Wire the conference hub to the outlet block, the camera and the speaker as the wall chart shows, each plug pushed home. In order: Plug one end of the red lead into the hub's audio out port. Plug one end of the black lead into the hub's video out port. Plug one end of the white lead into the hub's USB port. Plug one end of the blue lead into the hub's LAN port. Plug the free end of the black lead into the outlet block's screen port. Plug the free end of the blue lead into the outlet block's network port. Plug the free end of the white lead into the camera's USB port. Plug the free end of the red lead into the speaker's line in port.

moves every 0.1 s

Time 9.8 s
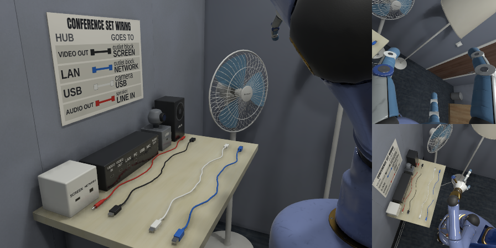C517 R576495431558538572581466453142t500418647i571541647m429541647e535498309

hold
B501497502
B504488509
B508476517
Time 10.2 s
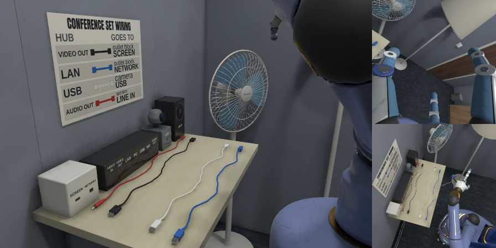C517 R575495433557538573582466454142t500418647i571541647m429541647e536498310

B511465525
B514455533
B518448539
B520442542
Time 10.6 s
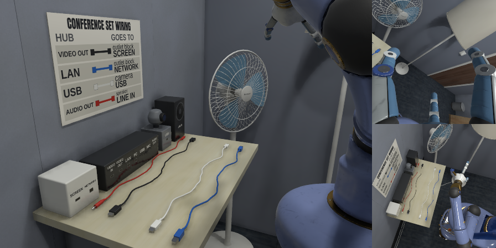C517 R576495450549538579586466463142t500418647i571541647m429541647e547498322

B521439544
B521438545
B521440544
B519444540
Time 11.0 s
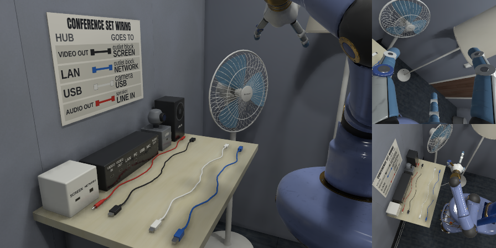C517 R573495471538538584590466474142t500418647i571541647m429541647e562498340

B516451536
B513460529
B510470521
B506483512
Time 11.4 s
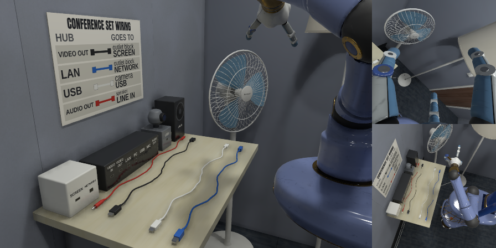C517 R571495484532538587592466481142t500418647i571541647m429541647e570498354

hold
hold
hold
hold
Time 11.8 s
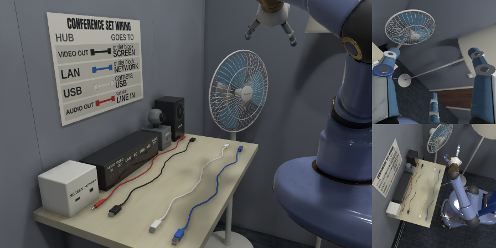C517 R570495484531538587592466482142t500418647i571541647m429541647e571498355

hold
hold
hold
hold
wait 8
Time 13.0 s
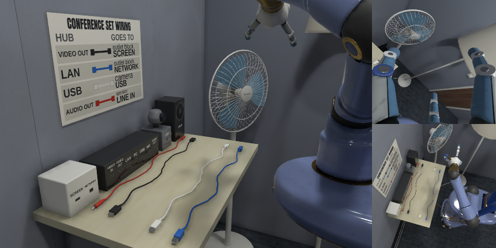C517 R570495484531538587592466482142t500418647i571541647m429541647e571498355

R495500501499498499500
R487499503498493498500e505494502
R476498506497487497500e508490503
R464498507496482495500e512486505
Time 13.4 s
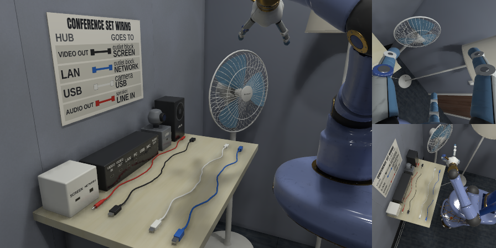C517 R563494485521540589592462495142t500418647i571541647m429541647e572496356

R452497506496476494500e517481507
R441494503497471493500e521478509
R432490498498466492500e524474513
R422487491500461492500e527471517
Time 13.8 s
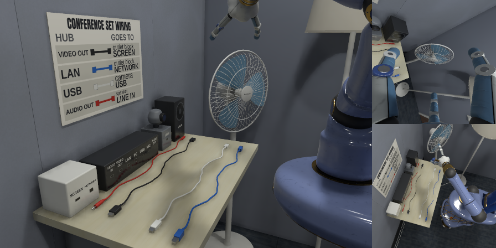C517 R535492486487543589580452535142t500418647i571541647m429541647e580487360

R417482484503458494500e529469522
R414476474506456496500e530468527
R413469465510455498500e530468533
R421462457512457501500e531468539
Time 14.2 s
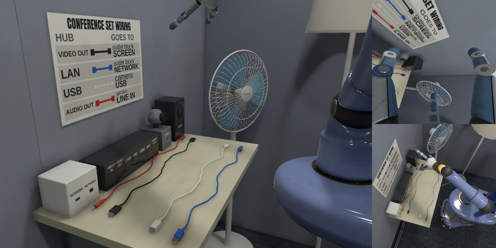C517 R498481473440538570544442569142t500418647i571541647m429541647e590475370

R442462455508461504500e536470544
R472474461499467503500e539473545
R492490470492472501500e537478545
R496502475489474498500e529482546
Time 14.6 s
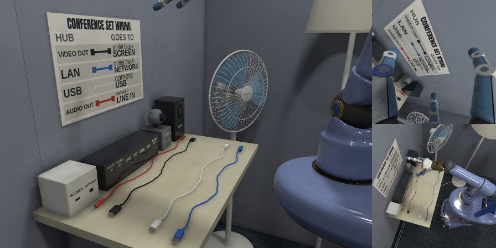C517 R486472457414537536511445583142t500418647i571541647m429541647e604465387

R493510475489474497500e519486547
R489516474490474496500e510489547
R487519472491474496500e500492544
R485522471492475496500e492494539
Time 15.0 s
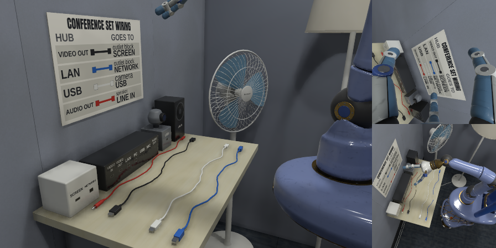C517 R481479444410544498477457587142t500418647i571541647m429541647e609460405

R485524470493476496500e487497535
R485525469494477497500e482499530
R486525469496478497500e479500524
R488523470497481498500
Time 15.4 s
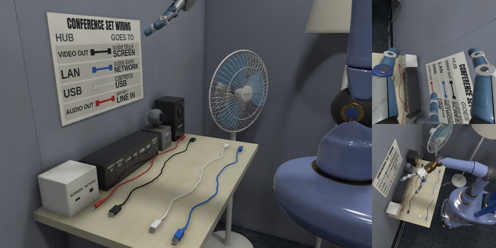C517 R475489431418547468449465578142t500418647i571541647m429541647e602459417

R489522471497483498500
R491519474497486499500
R493516479498489499500
R496512483499491499500
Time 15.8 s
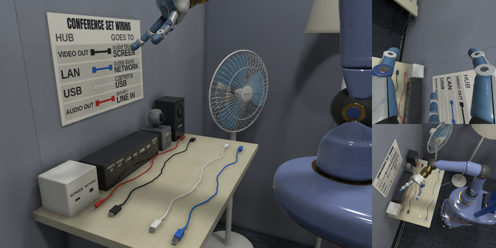C517 R472496420426547451434468568142t500418647i571541647m429541647e595460422

R498508487500493500500e490501500
R498504493
R499501496
hold
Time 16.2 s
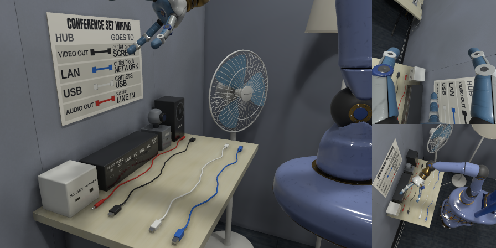C517 R471498417429547448431468565142t500418647i571541647m429541647e592460422

hold
hold
hold
R500502500
R500505500e499506501
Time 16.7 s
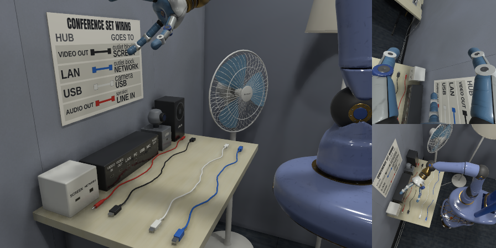C517 R471499417429547448431468565142t500418647i571541647m429541647e592460422

R500509500e499512500
R501514500e500516500
R501517500e500518500
R500521501e499520501
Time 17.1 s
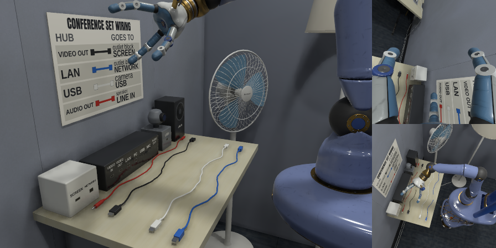C517 R472505417429547448431468565142t500418647i571541647m429541647e592466422

R500524500e498521501
R500526500e499521500
R500523500e499521500
R500520500e499521500
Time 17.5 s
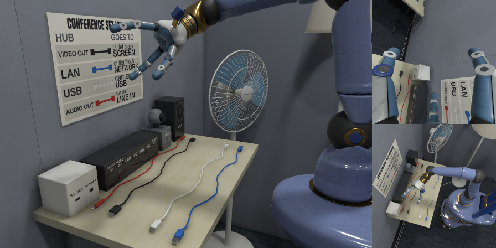C517 R471516417429547448431468565142t500418647i571541647m429541647e592475422

R500521500e499521500
R500520500e499521500
R500521500e499521501
R501522500e500521501
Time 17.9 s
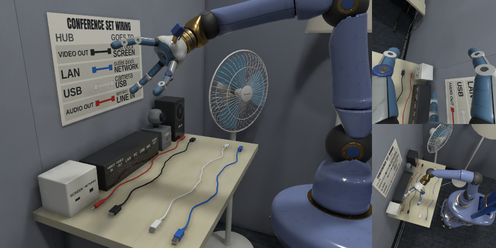C517 R471525417429547448431468565142t500418647i571541647m429541647e592484422

R501521500e500521500
R500519500e499521500
R500520500e499521500
R500521500e499521500
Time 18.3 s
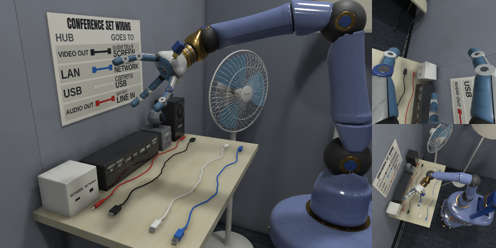C517 R471534417429547448431468565142t500418647i571541647m429541647e592493422

R500520500e499521500
R500521500e499521501
R500521500e499521501
R500520500e499521500
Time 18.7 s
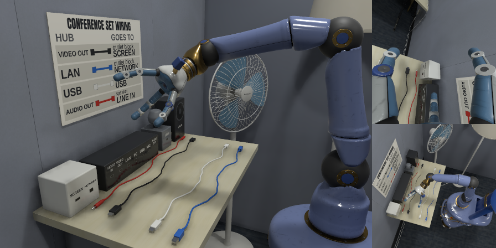C517 R471543417429547448431468565142t500418647i571541647m429541647e592502422

R500520500e499521500
R500520500e499521500
R500521500e500521500
R500520500e500521500
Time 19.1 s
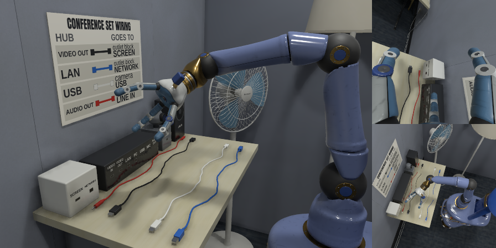C517 R471552417429547448431468565142t500418647i571541647m429541647e592511422

R501520500e500521501
R501521500e499521500
R500521500e499521500
R500521499e499521501
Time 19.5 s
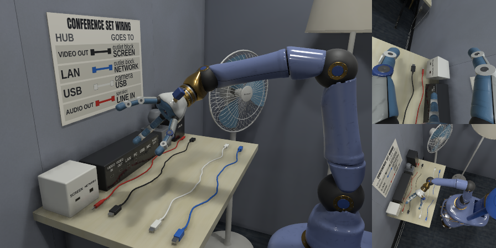C517 R471561417429547448431468565142t500418647i571541647m429541647e592520422

R500520501e499521501
R500520500e499521500
R500520500e499521500
R500520500e499521500
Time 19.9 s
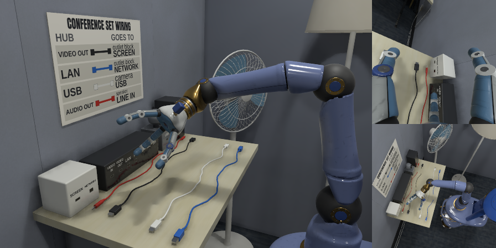C517 R471569417429547448431468565142t500418647i571541647m429541647e592529422

R500519500e499521500
R500516500e500521500
R500511500e500517500
R500507500e500510500
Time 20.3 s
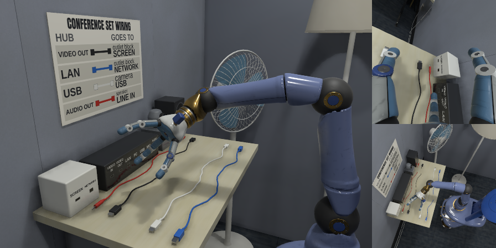C517 R471575417429547448431468565142t500418647i571541647m429541647e592537422

hold
hold
hold
hold
R499503495
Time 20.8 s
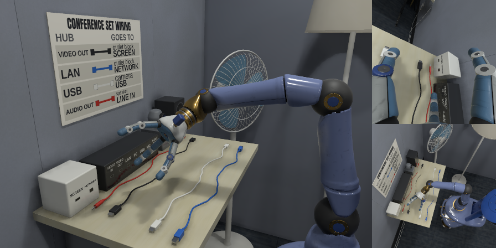C517 R471576417429547448431468565142t500418647i571541647m429541647e592538422

R497507489
R493511479499499500500
R489515472
R488518468
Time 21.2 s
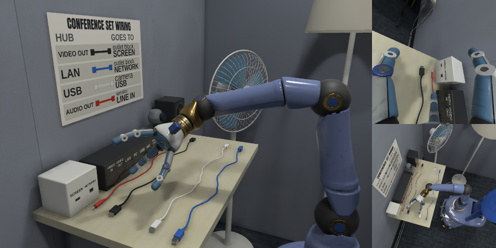C517 R468580409429547447431469565142t500418647i571541647m429541647e590538422

R489517469
R493513476
R496509484
R498504493
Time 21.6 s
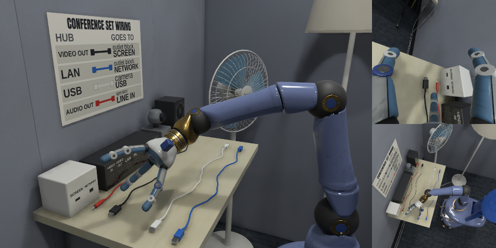C517 R465586399429547447431468565142t500418647i571541647m429541647e588539421

hold
hold
hold
hold
R496505502
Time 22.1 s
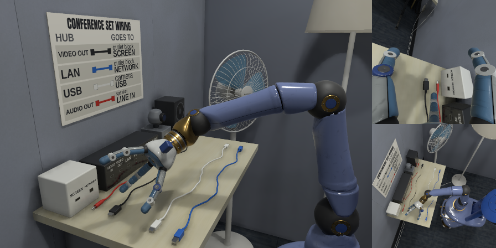C517 R465586398429547447431468565142t500418647i571541647m429541647e588539421

R491510504
R487515505
R487517505
R490516504
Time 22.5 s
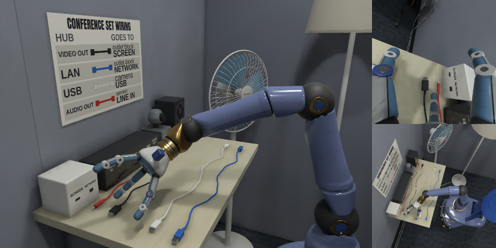C517 R459593400429547447431469565142t500418647i571541647m429541647e582540423

R495514502501501500500
R499511500
R501508499500500500500
R507504498
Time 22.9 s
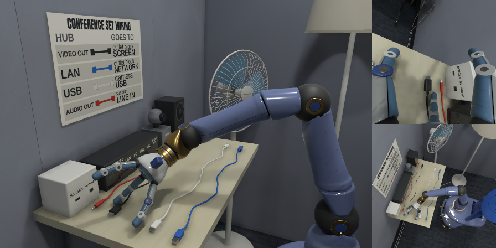C517 R459597400429547448431468565142t500418647i571541647m430541647e580541423

R513502495
R519500493
R522500491
R524500491
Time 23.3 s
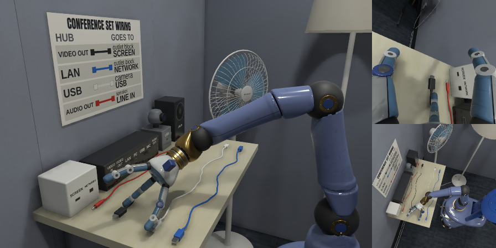C517 R467597397429547448431468565142t500418647i571541647m430542647e586539421

R523500491m499499500
R521499491
R518496492m498498500
R510488496m499499500
